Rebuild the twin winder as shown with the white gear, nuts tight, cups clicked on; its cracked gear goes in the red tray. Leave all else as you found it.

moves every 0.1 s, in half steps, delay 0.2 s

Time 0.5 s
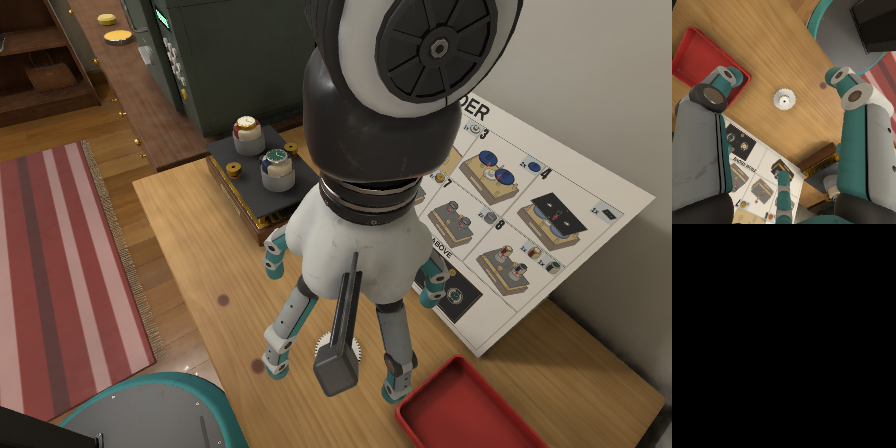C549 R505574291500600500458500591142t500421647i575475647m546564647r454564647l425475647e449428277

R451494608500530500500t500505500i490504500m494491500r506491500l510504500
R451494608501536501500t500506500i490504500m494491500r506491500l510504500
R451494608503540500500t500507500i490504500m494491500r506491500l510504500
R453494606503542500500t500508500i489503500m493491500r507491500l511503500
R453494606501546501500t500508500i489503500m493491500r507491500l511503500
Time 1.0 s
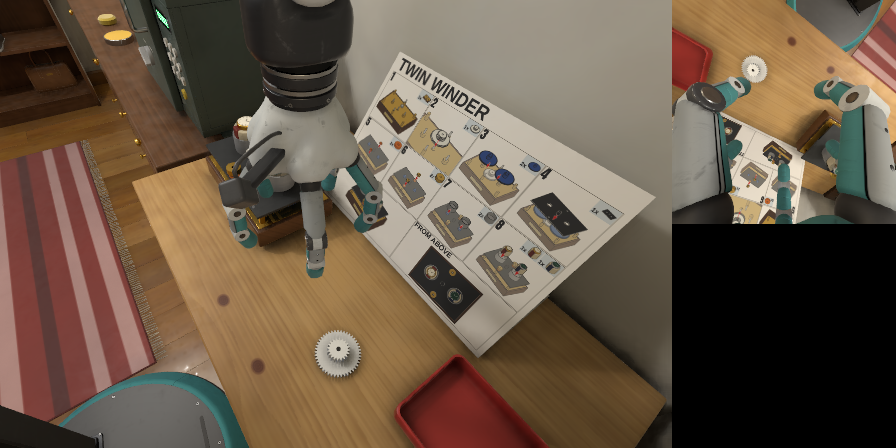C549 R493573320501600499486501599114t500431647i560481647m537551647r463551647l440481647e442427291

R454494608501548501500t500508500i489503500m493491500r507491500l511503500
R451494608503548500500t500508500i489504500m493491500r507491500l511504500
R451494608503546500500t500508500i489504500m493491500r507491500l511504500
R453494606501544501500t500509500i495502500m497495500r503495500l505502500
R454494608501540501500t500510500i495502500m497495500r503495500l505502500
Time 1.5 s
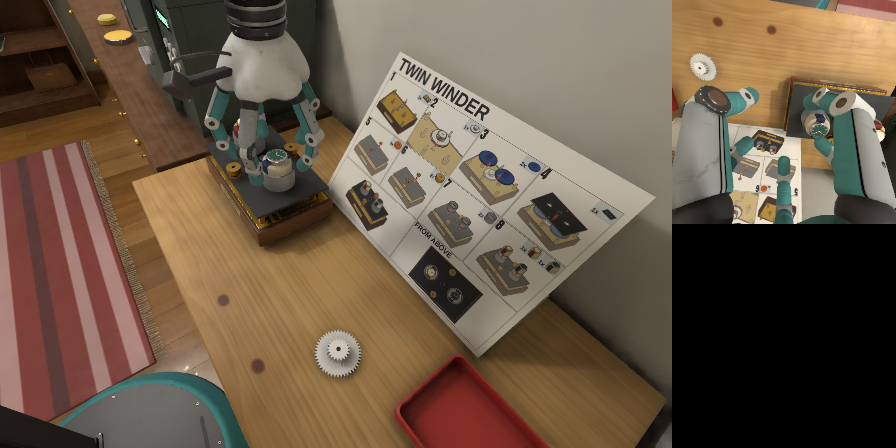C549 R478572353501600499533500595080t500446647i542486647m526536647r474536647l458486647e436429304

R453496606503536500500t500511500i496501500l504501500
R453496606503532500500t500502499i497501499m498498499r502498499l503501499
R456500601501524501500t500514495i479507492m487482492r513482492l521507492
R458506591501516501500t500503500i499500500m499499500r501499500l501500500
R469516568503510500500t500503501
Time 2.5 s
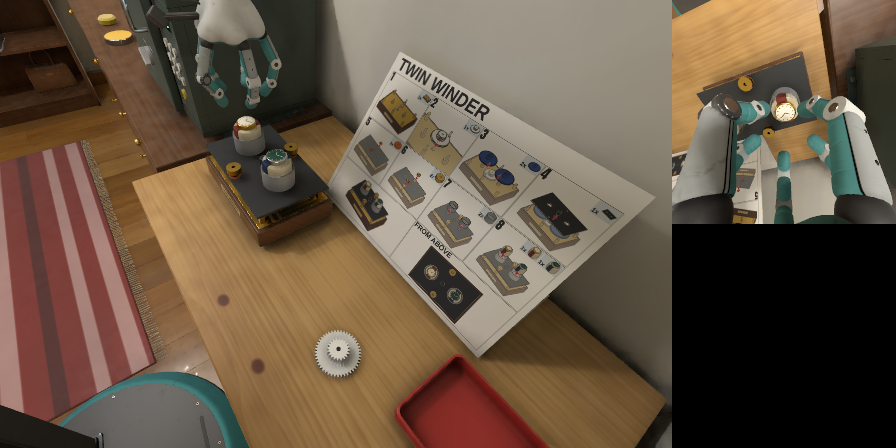C549 R463576390500600500561500579063t500460647i537488647m523532647r477532647l463488647e429442324

hold
R500498497
hold
hold
hold
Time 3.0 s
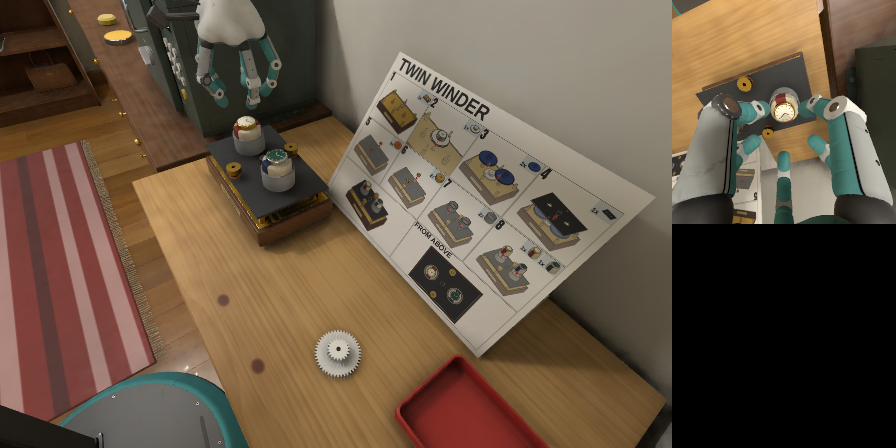C549 R463576390500600500561500579064t500460647i538488647m523532647r476532647l462488647e429442325

hold
hold
R499496496
R498496494
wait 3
R500512497
R499528499
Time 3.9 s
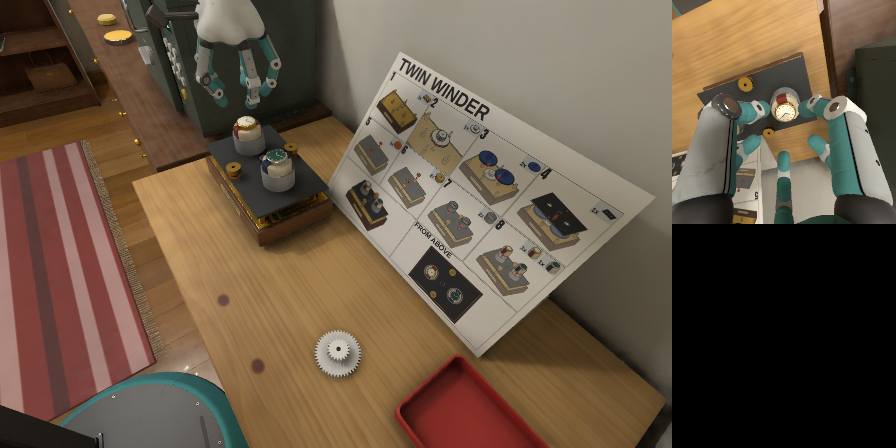C549 R463576389500600500561500579064t500460647i538488647m523532647r476532647l462488647e429442324

R499544499
R500554500
R500554500
R499548496
R499534496
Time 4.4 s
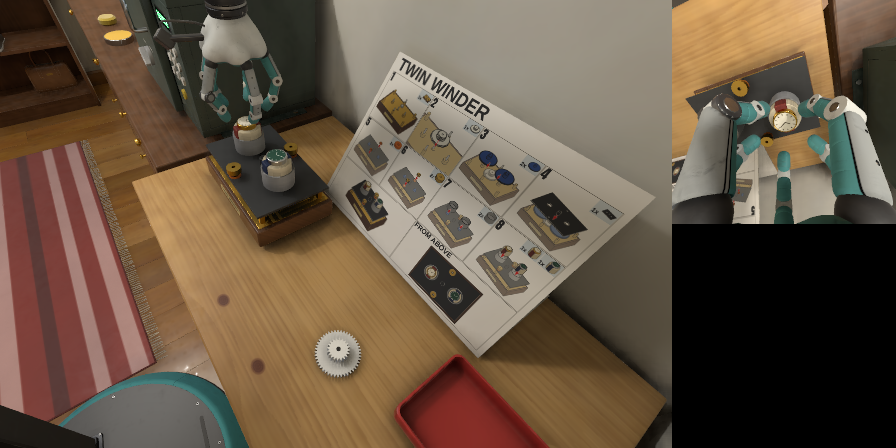C549 R463586390500600500561500579064t500460647i538488647m524532647r476532647l462488647e432449329

R499522496
R499510499
hold
hold
Rt500502500i498501500m499499500r501499500l502501500
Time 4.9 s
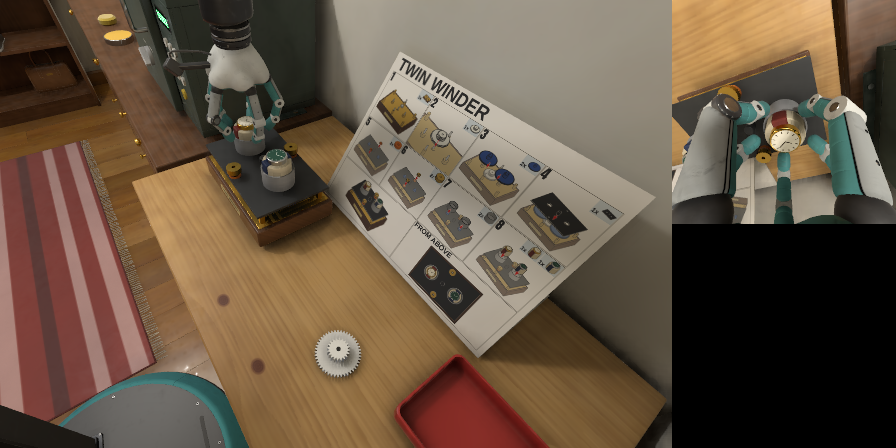C549 R463594390500600500561500579064t500460647i538488647m524532647r476532647l462488647e433452332

Rt500505500i495502500m497496500r503496500l505502500
R500498497
Rt500505500i495501500m497496500r503496500l505501500
Rt500505500i495501500m497496500r503496500l505501500
Rt500505500i495501500m497496500r503496500l505501500
Rt500505500i495502500m497496500r503496500l505502500
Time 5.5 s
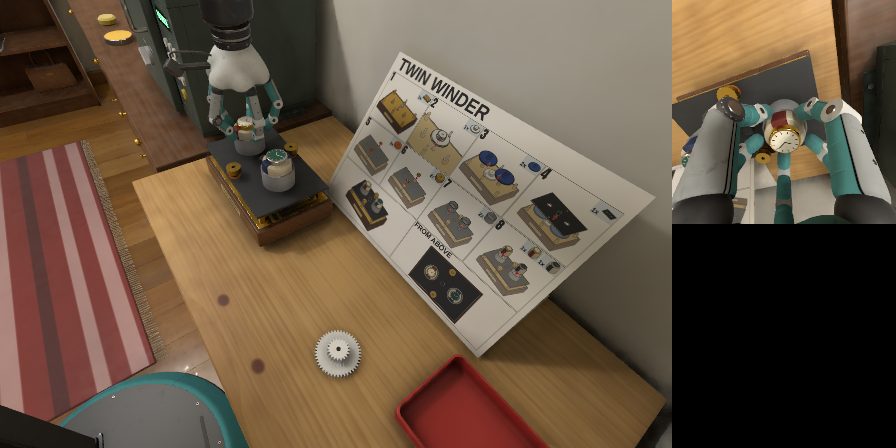C549 R463594390500600500561500579051t500467647i532490647m520527647r480527647l468490647e433453332

Rt500505500i495502500m500499500r503496500l505502500
Rt500502499i496501498m498497498r502497498l504501498
Rt500506497i489503495m493491495r506491495l510503495
Rt500511495i483505492m489485492r510486492l516505492
R499498499t500513494i481506491m488484492r512485492l518506491
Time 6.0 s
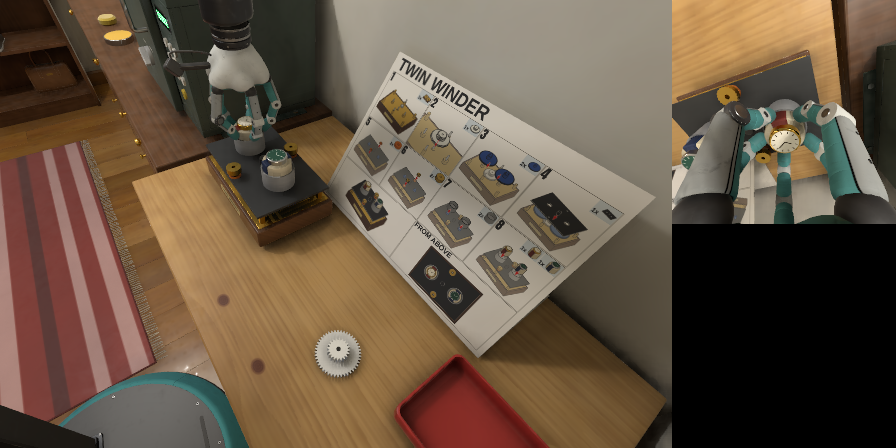C549 R463594390500600500561500579046t500470647i529490647m519526647r482525647l471491647e433453332

Ri482507491
Rl517506492
hold
hold
hold
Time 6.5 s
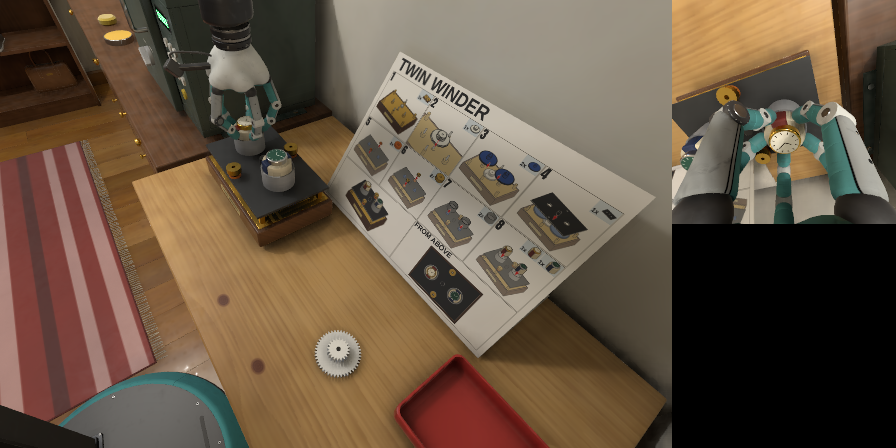C549 R463594390500600500561500579044t500471646i528491646m518525646r482524646l472491646e433453332

hold
R500488497
R499478496
R499468496
R503462500
R519462515
R539468529500498500500
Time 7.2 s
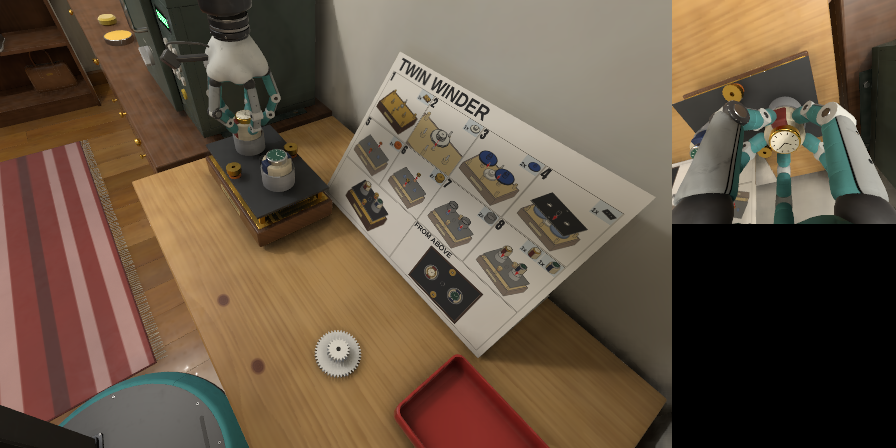C549 R463588390500600500561500579044t500471646i528491646m518525646r482524646l472491646e432449329

R562486546500496500500
R575506557500494500500
R580524560500492500500
R576536558500492500500
R566554551501492499500
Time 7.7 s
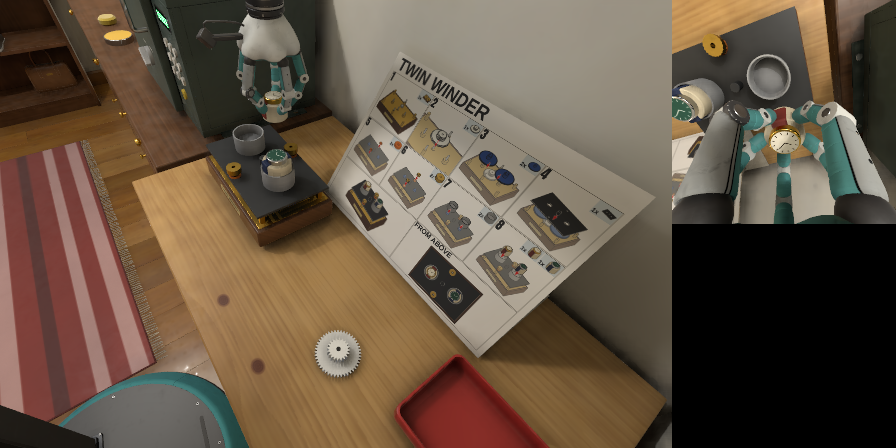C549 R481588405500600499557501582044t500471646i528491646m518525646r482524646l472491646e439461334

R556570542501492499500
R541580531501494499500
R529580520
R516564509503498497500
R507542502
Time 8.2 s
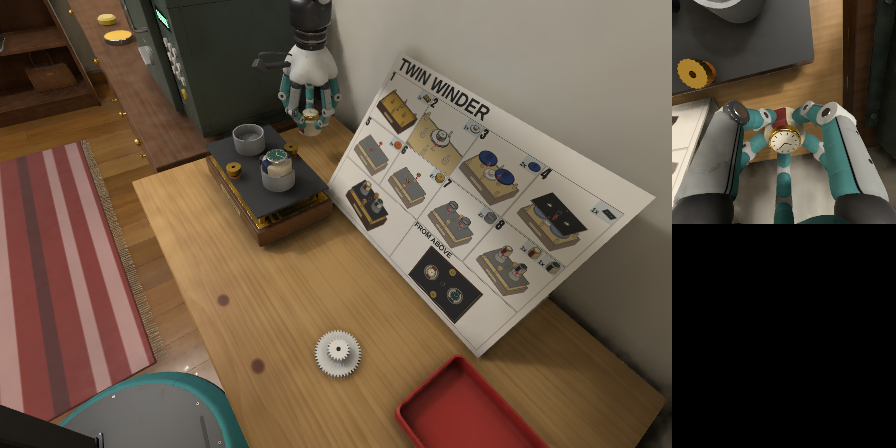C549 R493606414499600499552501585044t500471646i528491646m518525646r482524646l472491646e446492339

R500518500
hold
hold
hold
R500508497
R500518497501500501500
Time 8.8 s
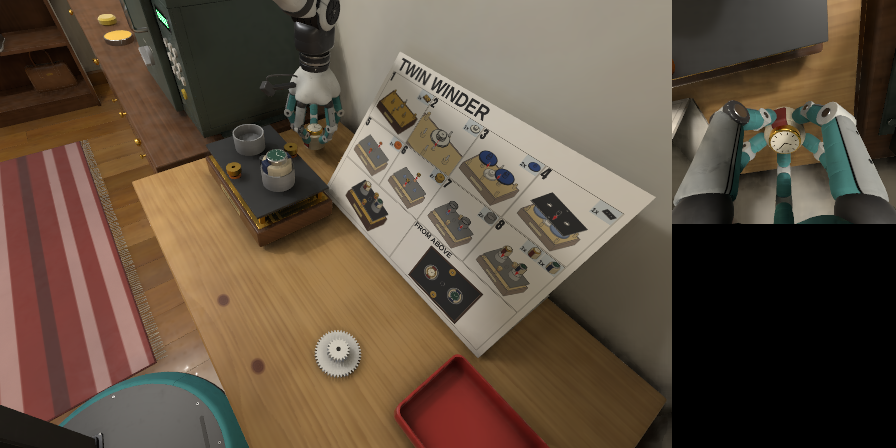C549 R494612415500600500552500585044t500471646i528491646m518525646r482524646l472491646e446499340

R499524496
R499520496t500509496i486505494m492488494r510489494l513505495
R497512497t500503499i495502498m497496498r503496498l504502498
Rt500499500i501500500m500501500r499500500l499500500
hold
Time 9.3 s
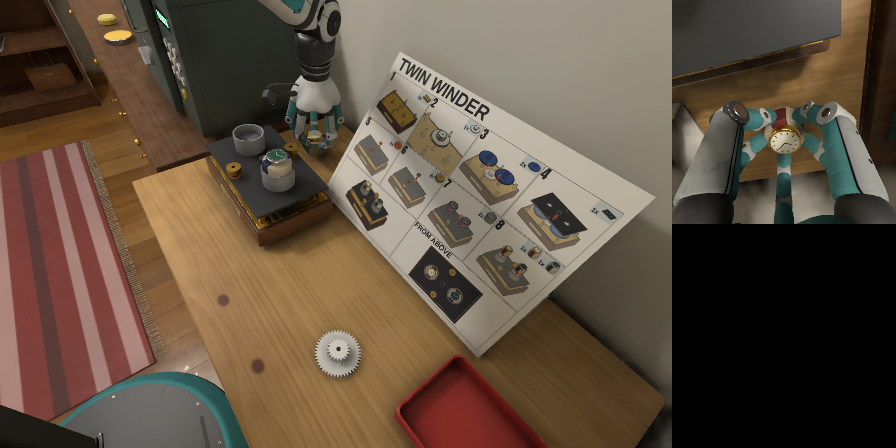C549 R494618415500600500552500585045t500471646i529491647m518525646r482525646l472491646e447505339

R499498496t500499500m500501500r500501500
Ri501500500r500501500l499500500
Rt500497500i503499500m502502500r499502500l497499500
Rt500493500i507498500m504505500r496505500l493497500
Rt500493500i507498500m505506500r496505500l493498500
Rt500495500m503503500l495498500
Rt500497500i502499500m501501500r499502500
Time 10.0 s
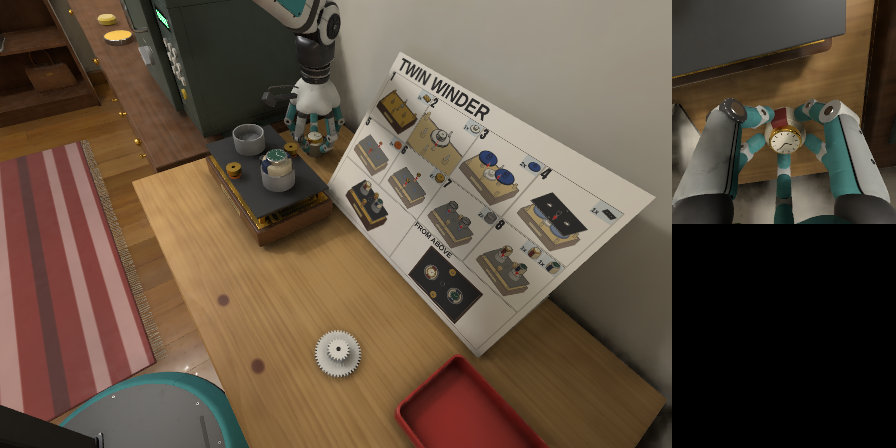C549 R494618415500600500552500585059t500463646i535489647m522531647r478530647l465489646e447505339

hold
hold
hold
R497488497
R499478496
R499462496
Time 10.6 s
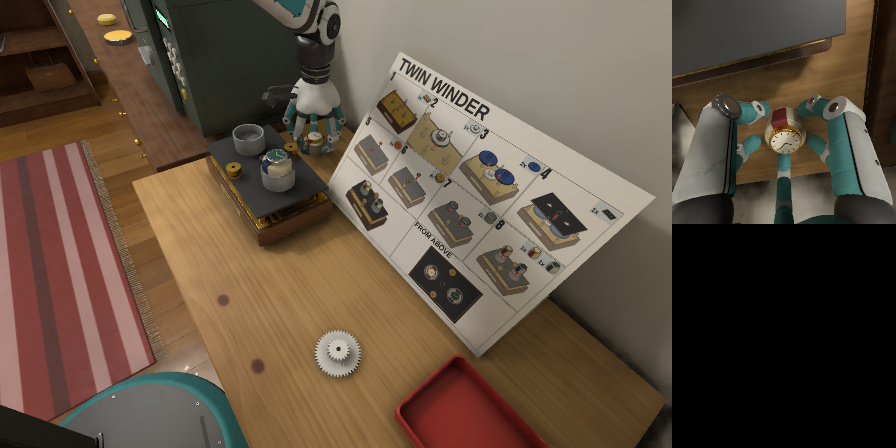C549 R494617415500600500552500585063t500460646i537488647m524532647r477532647l463488646e446504339

R498450494i501500500l499500500
R495428483500502500500
R491410465500506500500
R485414444500508500500
R477432426499510501500
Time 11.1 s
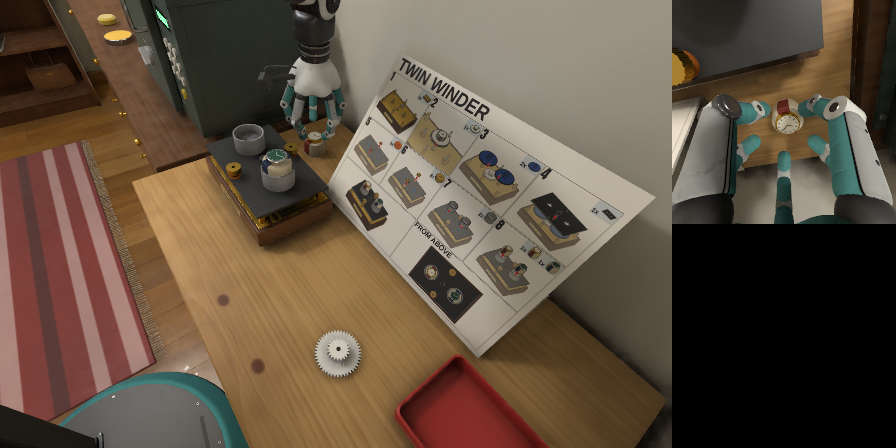C549 R493600410500600501554499584063t500460646i538488647m524532647r477532647l462488647e446485338

R473444412499514501500
R470448401499518501500
R468452392499518501500
R467454390499518501500
R469460393499516501500
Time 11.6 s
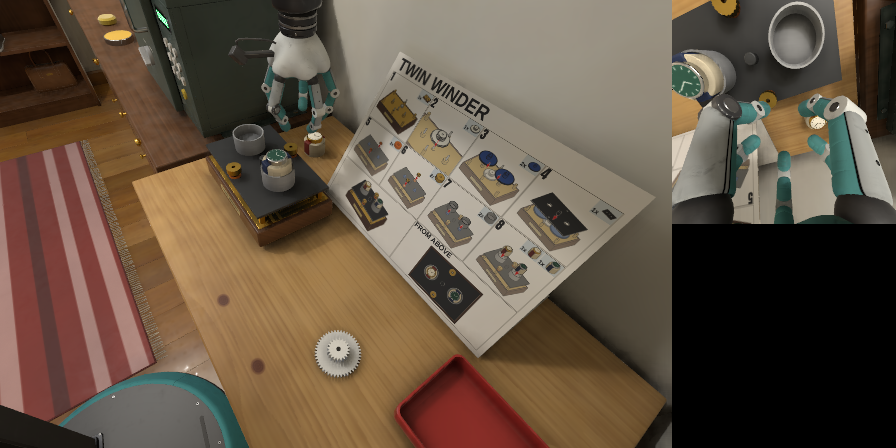C549 R485586385500600501565499576063t500460646i538488647m524532647r477532647l462488647e443454327

R470468401499510501500
R476486422497506500500
R486506451
R493514477
R498508491
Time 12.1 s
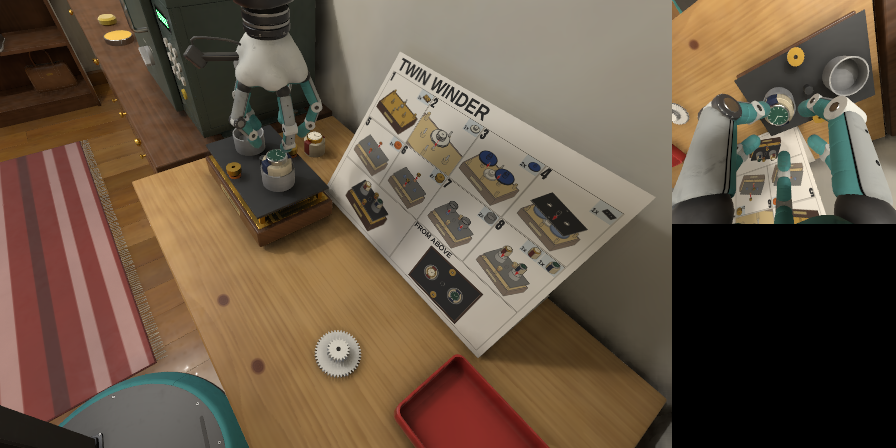C549 R480582366500600500571500571063t500460646i538488647m524532647r477532647l462488647e440440316

R499500496
hold
hold
hold
R500512497
R500526497
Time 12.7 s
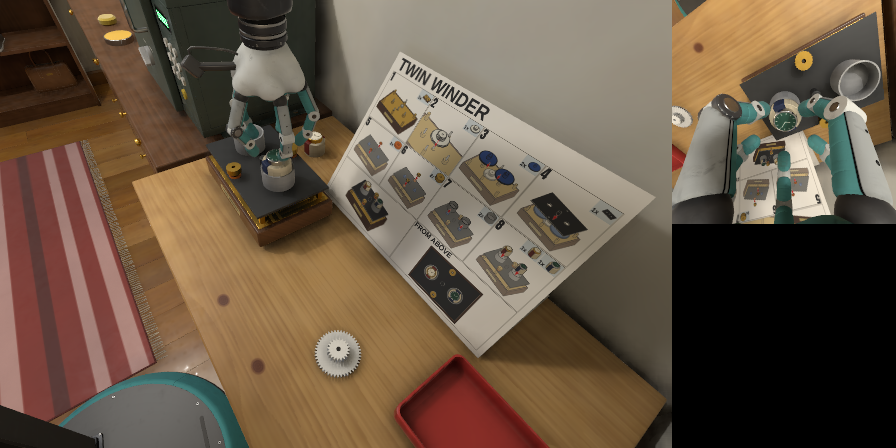C549 R480583365500600500571500571063t500460646i538488647m524532647r477532647l462488647e440440316

R500538497
R500542497
R500534497
R499522499t500501500i498501500m499499500r501499500l502501500
R497512497t500504500i495502500m497496500r503496500l505502500
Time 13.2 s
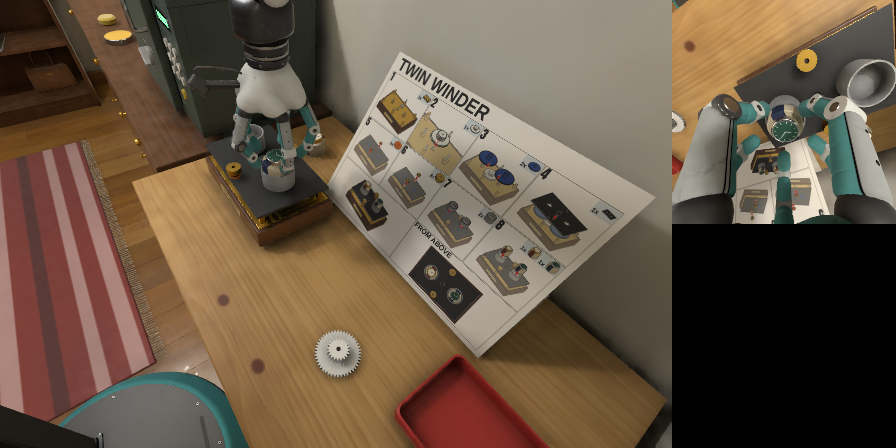C549 R480592365500600499571501571063t500460646i538488647m524532647r477532647l462488647e443446319

Ri495502500
R500500497t500504500i494501500m497496500r503496500l505501500
R500498497t500504500i494501500m497496500r503496500l505501500
Rt500504500i494502500m497496500r503496500l505501500
Rt500504500i494502500m497496500r503496500l505502500
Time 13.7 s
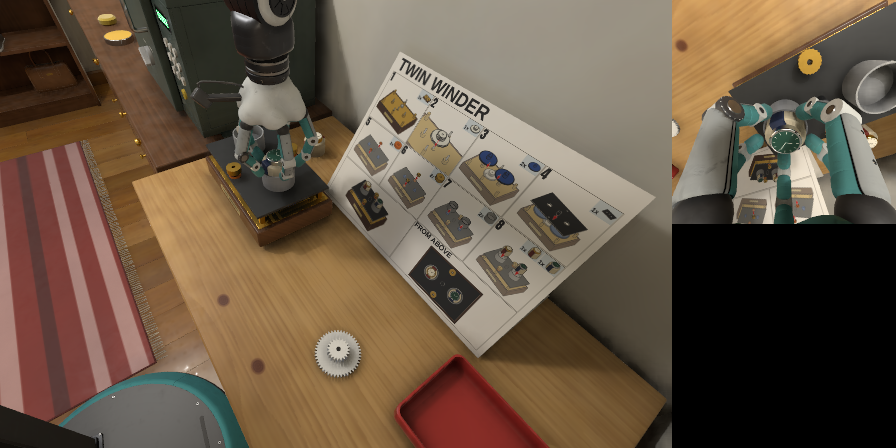C549 R480594365500600500571500571053t500465646i532489647m520528647r480528647l467489647e444447320

Rt500504500i499501499m497496500r503496500l505502500
Rt500504500m500500499r500500499l500501500
Rt500502499i494502498m497496498r503496498l504502498
Rt500506497i486505495m492490495r507490495l511504495
Rt500511495i480506492m488484492r511484492l518505492
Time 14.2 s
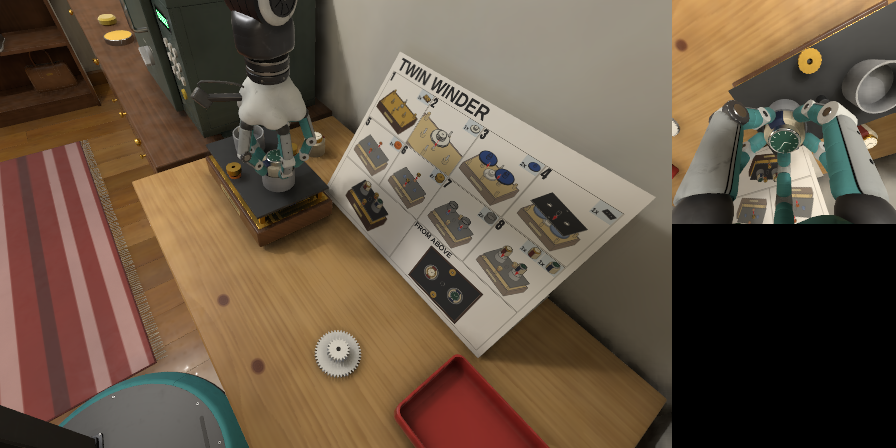C549 R480594365500600500571500571046t500470646i529490647m519526647r482525647l471491647e444447320

R500490497t500512495i479507490m488483491r512483491l519506491
R500480497r512484491
R500468497i480507491
R499460493
R501456475
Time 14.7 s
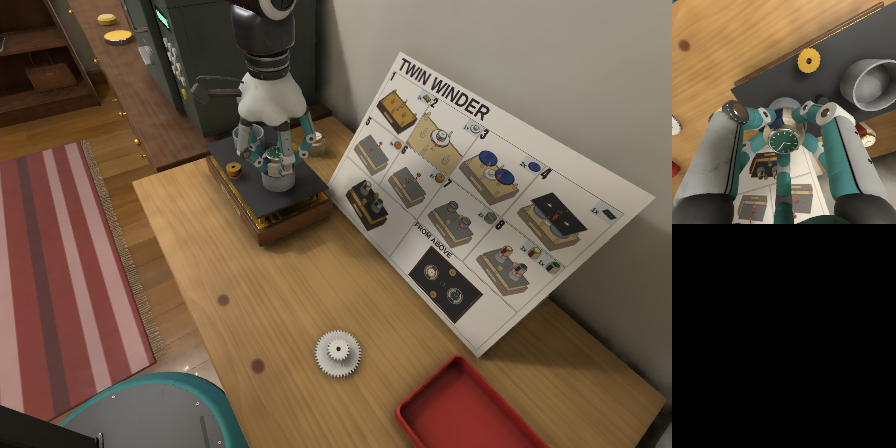C549 R480590365500600500571500571043t500471646i528491647m517524646r482524646l472491646e443445319

R506462449
R509488420501496501500
R510516400501494501500
R512532393500494500500
R515538393499492499500
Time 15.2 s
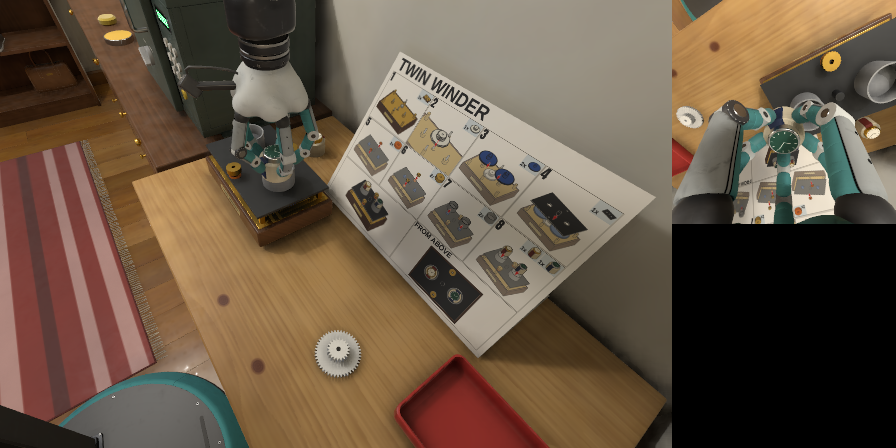C549 R482587347499600501569500573043t500471646i528491647m517524646r482524646l472491646e443438310

R512540393499490499500
R512540393500490500500
R512542393500492500500
R512546396499494499500
R510554408499494499500
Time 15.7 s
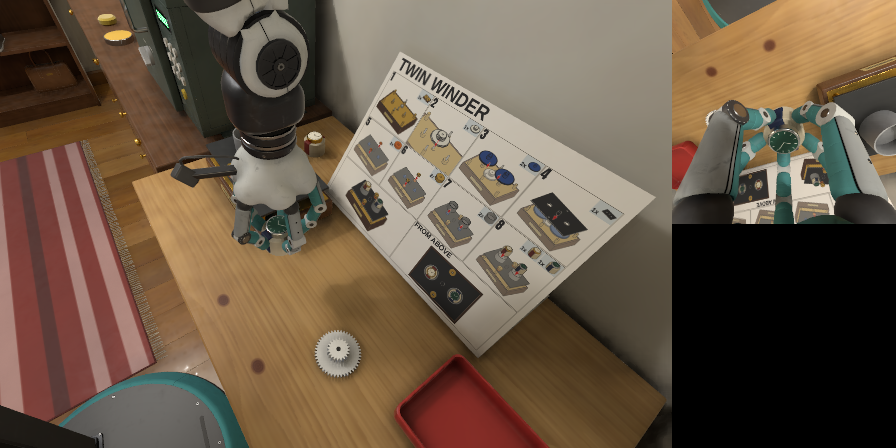C549 R486599319499600501563500578043t500471646i528491647m517524646r482524646l472491646e454440300

R506560425
R504554453r513485492
R503540479
R499520493
hold
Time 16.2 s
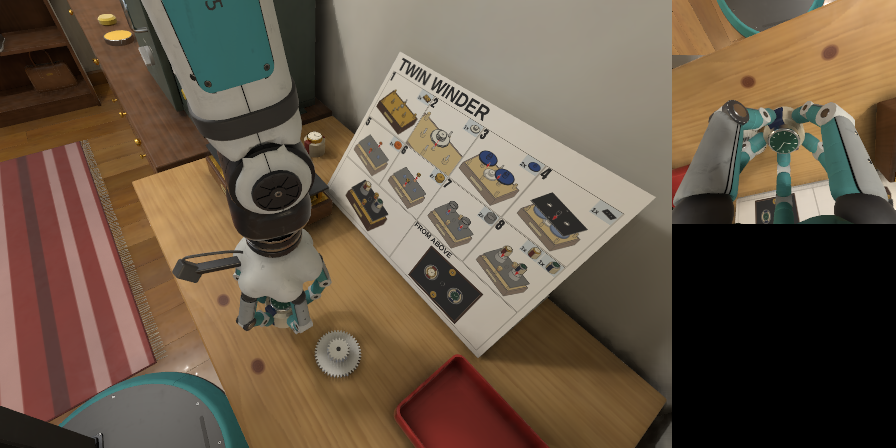C549 R488612305499600500561500579043t500471646i528490647m517524646r483524647l472491646e466450295

hold
hold
R499508499
R500520500
R500524500
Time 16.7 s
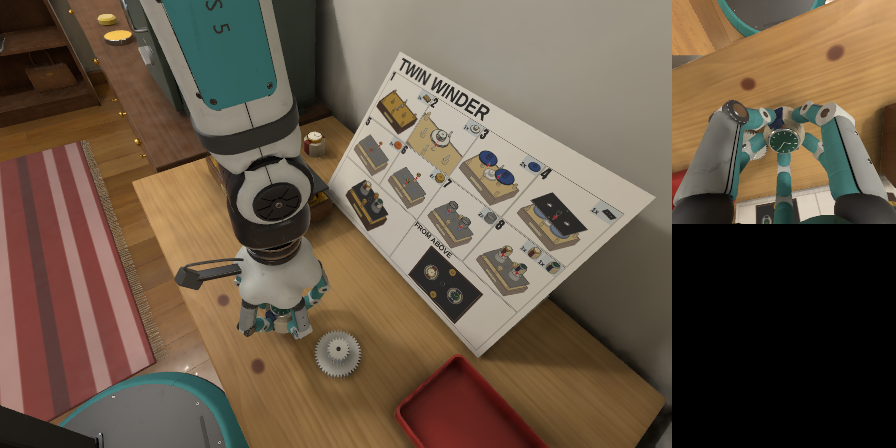C549 R488613305500600500561500579043t500471646i528490647m518524646r483524647l472491646e467451295

R499522499t500509496i485505494m492488494r509489494l514505494
R497512497t500503499i495502498m497496498r503496498l505502498
Rt500499500i501500500m500501500r500501500l499500500
R500498497
Rt500499500m500500499r499500500
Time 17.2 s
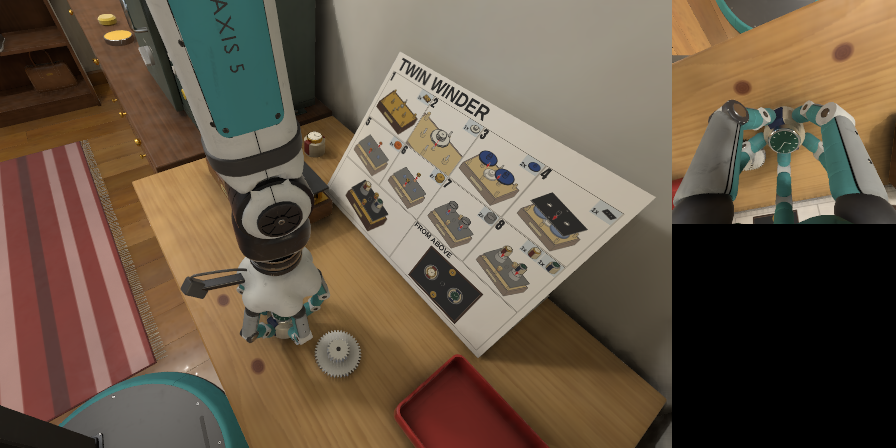C549 R488618305500600500561500579045t500470646i529490647m518525647r482525647l471491647e469455296

Rt500499500i500500499m500500499r499500500l499500500
Rt500497500i502499500m501502500r498502500l497499500
Rt500493500i508497499m504505500r496506499l493497500
Rt500493500i508498499m505506500r496506499l492498500
Ri506499500m503504500r497505500l495498500
Ri502500500
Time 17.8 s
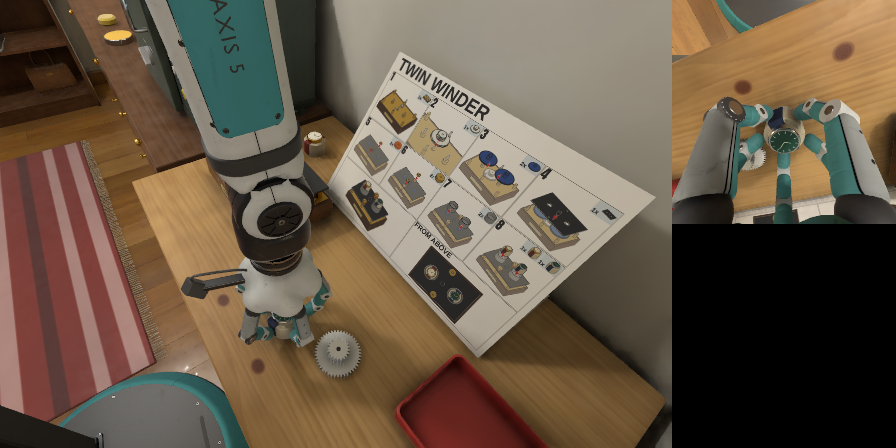C549 R488618305500600500561500579060t500462646i537488646m522531646r478530646l464488647e469455296

Rl499500500
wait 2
R499490499
R499478499
R499464499
R497454500t500498500i502499500m501502500r499501500l498499500
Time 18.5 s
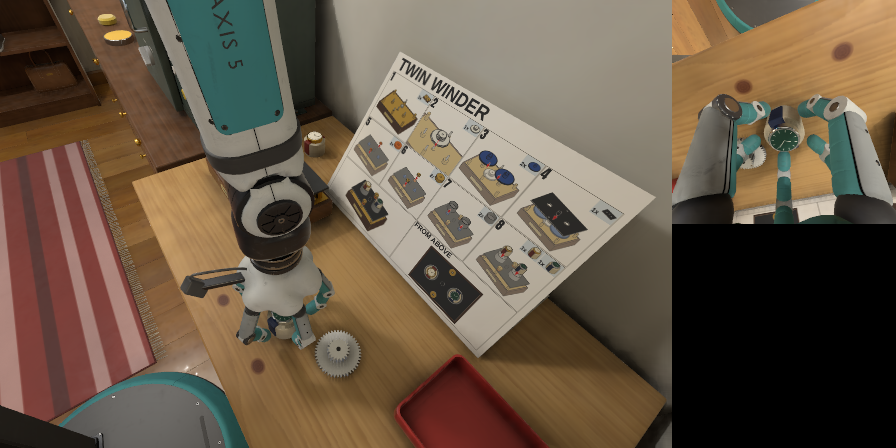C549 R488616305500600500561500579062t500461646i538488646m523531646r477532647l462488647e468454296

R492442521t500495500i504499500m503504500r497504500l496499500
R486434545l496499500
R477434571
R474440588
R470444596
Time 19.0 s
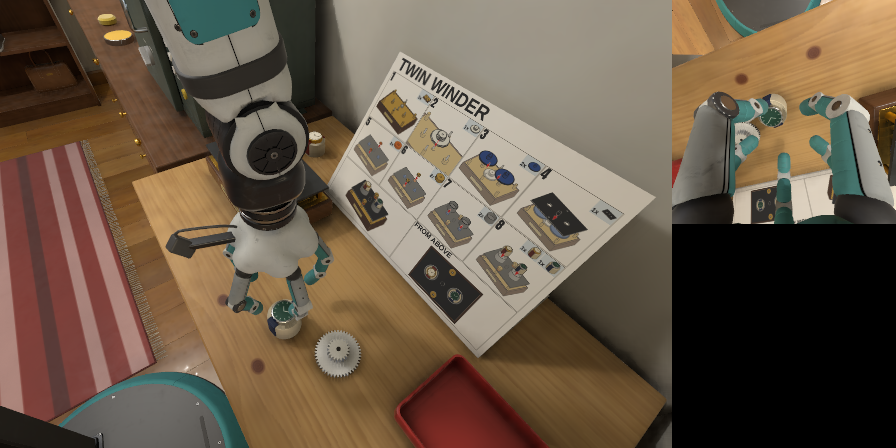C549 R485601314500600500561500579071t500456646i541487647m525535646r474536647l459487647e457441298

R470446596
R470448596
R470454599501498501500
R468462603
R467474604
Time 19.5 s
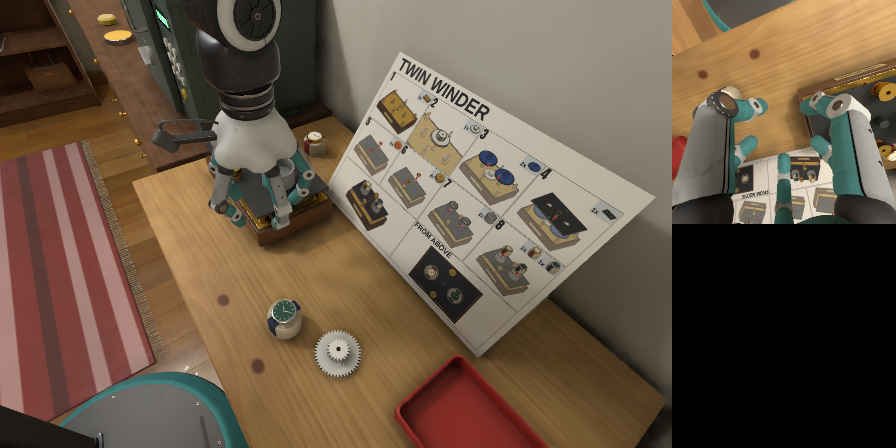C549 R476586344500600499561500580072t500456646i541487647m526535646r474536647l458487647e442435307

R467486607
R468494609
R468500609
R466504606
R467512596
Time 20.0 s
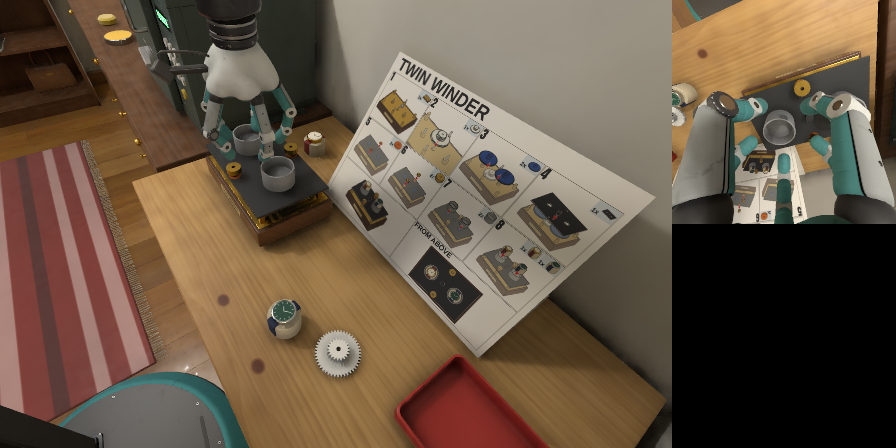C549 R467584374500600499560501580072t500456646i541487647m526535646r474536647l458487647e435440319

R474518582
R484524551
R492526524
R495516507
hold
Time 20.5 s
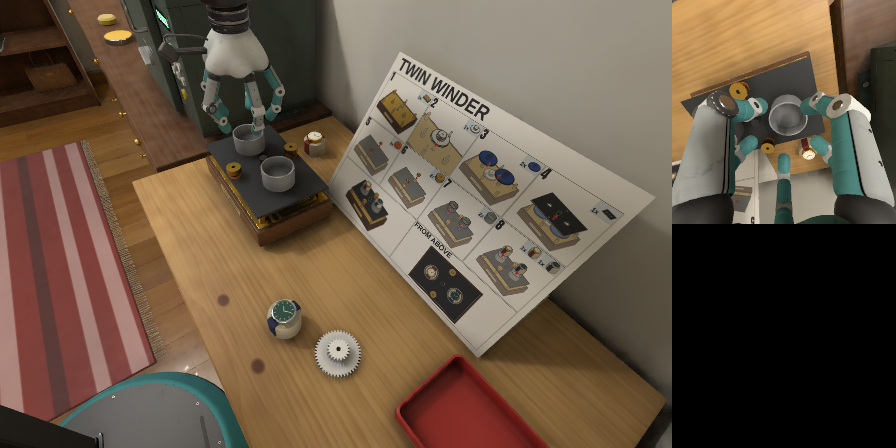C549 R462590390500600499560501580072t500456646i541487647m526535646r474536647l458487647e432450330

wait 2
R500498497
hold
R500498497
hold
R500500497
R500508497
R501520499
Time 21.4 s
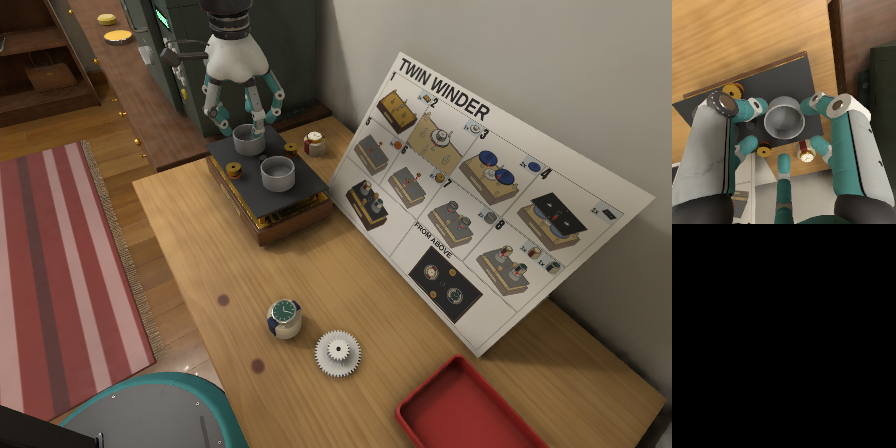C549 R463590390500600500560500580072t500456646i541487647m526535646r474536647l458487647e432450330

R500532500
R499540499
R499534496
R499522496501500499500
R499510499
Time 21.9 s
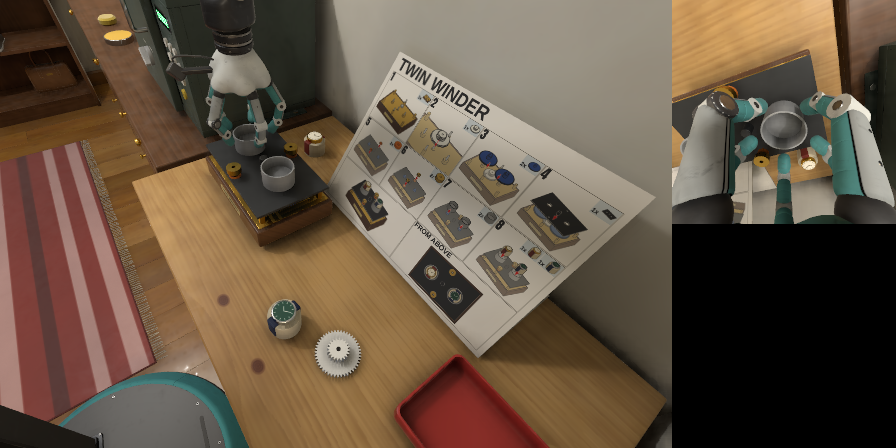C549 R463598390499600500560501580072t500456646i541487647m526535646r474536647l458487647e434456333

hold
hold
Rt500501500i498500500m499499500r501498500l502500500
Rt500505500i495501500m497496500r503496500l505501500
R500498497r503496500
Rt500504500i495502500m497496500r503496500l505502500
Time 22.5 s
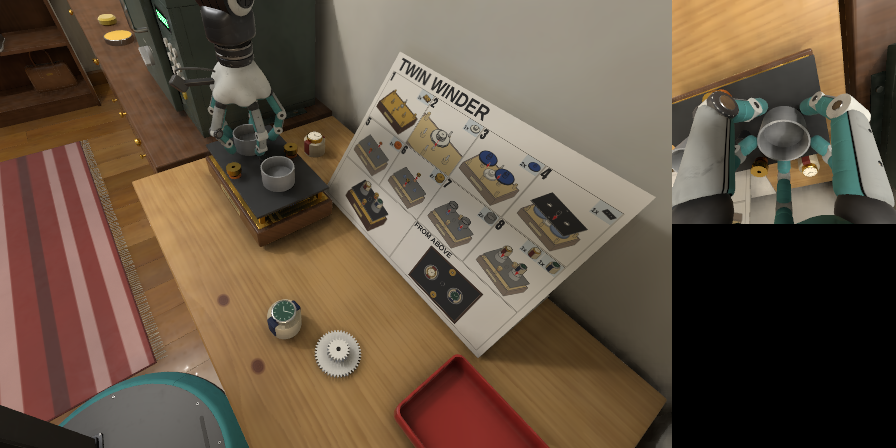C549 R463600390500600500560500580067t500459646i539487647m524533646r476534647l461487647e434457334

Rt500504500i495502500m497496500r503496500l505502500
Rt500504500i495502500m497496500r503496500l505502500
Rt500504500i495501500m497496500r503496500l505502500
Rt500504500i501500500m499499500r503496500l501500500
Rt500504499i493502498m496495498r504494498l508502497
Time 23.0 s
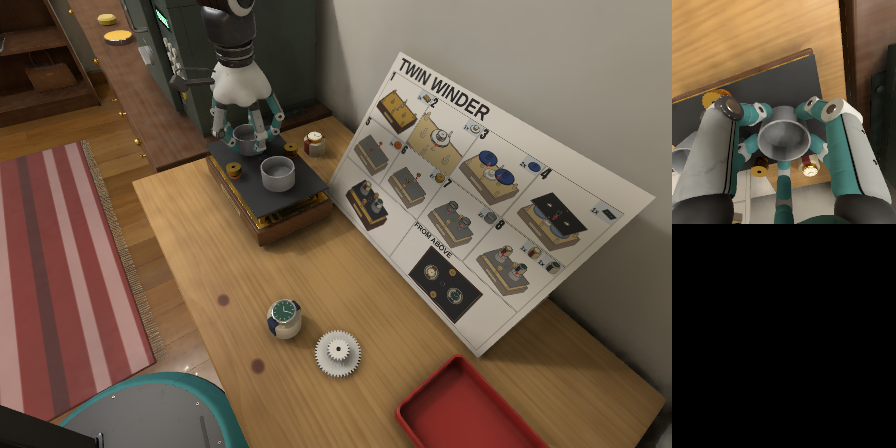C549 R463600390500600500560500580055t500464647i535489647m521529647r479529647l466489647e434457334

Rt500513495i480506492m489484492r511484492l520506491
Rt500521490i469510484m482475485r518475484l530510484
Rt500523489i467511482m481474483r519473482l533511482
Ri468510482r519474483
Rl532509483
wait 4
R499492496
R499486496
R499482499
R499480499
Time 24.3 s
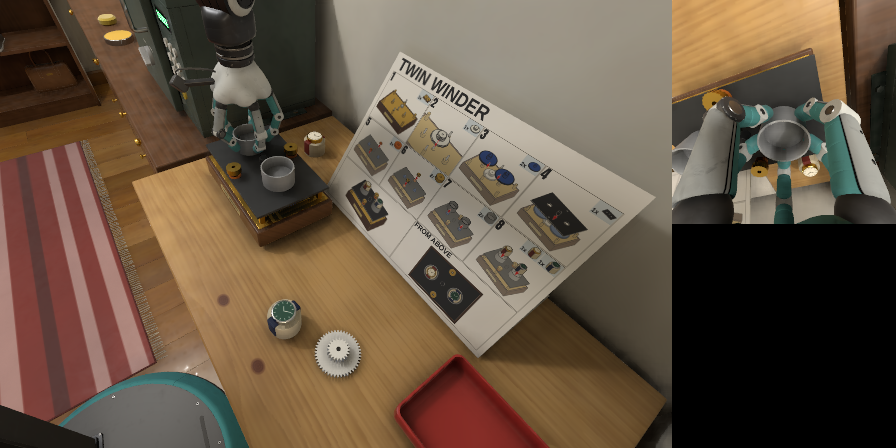C549 R463600390500600500560500580052t500466646i532490646m520527646r480527646l467490646e434456333

R500480497
R500474494
R498466480
R495464456
R497468428
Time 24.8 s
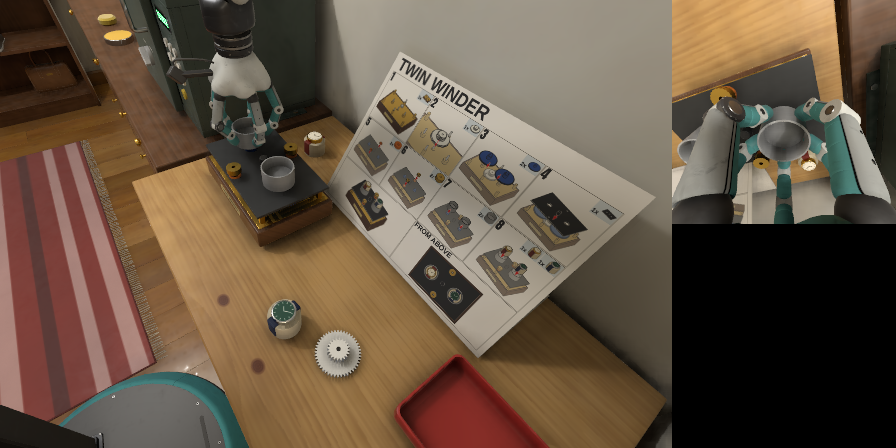C549 R463595390500600500560500580052t500466646i532490646m520527646r480527646l467490646e433452331

R497478401
R495486386
R494490385
R494492385
R495494386
